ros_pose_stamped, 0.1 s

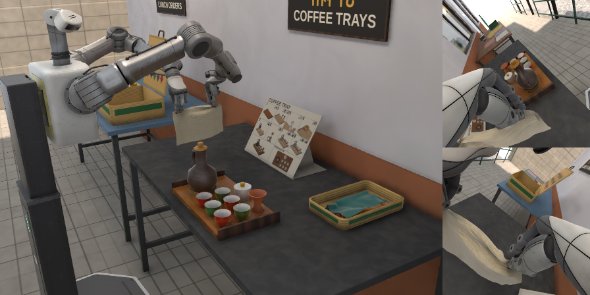R 691 -14 299, 1 0 -100, 8 100 0, 0, tips 17 41 135, 26 55 136, 10 56 136, -11 46 60. L 517 3 298, 0 0 -100, 8 100 0, 0, tips 18 -45 134, 26 -57 136, 6 -55 134, -11 -46 60. Base. Camera -328 -1683 828, 50 79 -36, 84 -55 -4
right_pose: {position: {x: 0.6912, y: -0.0139, z: 0.2986}, orientation: {x: 0.041, y: 0.999, z: -0.001, w: 0.005}}
right_gripper: {position: 0.0000}
right_thumb: {thumb_x: 0.0169, thumb_y: 0.0413, thumb_z: 0.1352}
right_index: {index_x: 0.0261, index_y: 0.0548, index_z: 0.1358}
right_middle: {middle_x: 0.0095, middle_y: 0.0555, middle_z: 0.1361}
right_ring: {ring_x: -0.0107, ring_y: 0.0462, ring_z: 0.0600}
left_pose: {position: {x: 0.5169, y: 0.0033, z: 0.2976}, orientation: {x: 0.042, y: 0.999, z: 0.000, w: 0.001}}
left_gripper: {position: 0.0000}
left_thumb: {thumb_x: 0.0176, thumb_y: -0.0446, thumb_z: 0.1339}
left_index: {index_x: 0.0256, index_y: -0.0567, index_z: 0.1356}
left_middle: {middle_x: 0.0063, middle_y: -0.0548, middle_z: 0.1344}
left_ring: {ring_x: -0.0107, ring_y: -0.0464, ring_z: 0.0599}
base: {forward: 0.0000, left: 0.0000, turn_left: 0.000}

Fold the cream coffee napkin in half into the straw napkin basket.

right_pose: {position: {x: 0.6911, y: -0.0131, z: 0.2991}, orientation: {x: 0.041, y: 0.999, z: 0.000, w: 0.006}}
right_thumb: {thumb_x: 0.0199, thumb_y: 0.0650, thumb_z: 0.1261}
right_index: {index_x: 0.0225, index_y: 0.0432, index_z: 0.1309}
right_middle: {middle_x: 0.0061, middle_y: 0.0440, middle_z: 0.1300}
right_ring: {ring_x: -0.0107, ring_y: 0.0454, ring_z: 0.0606}
left_pose: {position: {x: 0.5160, y: 0.0041, z: 0.2979}, orientation: {x: 0.041, y: 0.999, z: 0.001, w: 0.001}}
left_thumb: {thumb_x: 0.0191, thumb_y: -0.0620, thumb_z: 0.1262}
left_index: {index_x: 0.0230, index_y: -0.0462, index_z: 0.1314}
left_middle: {middle_x: 0.0056, middle_y: -0.0476, middle_z: 0.1301}
left_ring: {ring_x: -0.0107, ring_y: -0.0456, ring_z: 0.0604}
base: {forward: 0.0142, left: -0.0360, turn_left: 0.000}
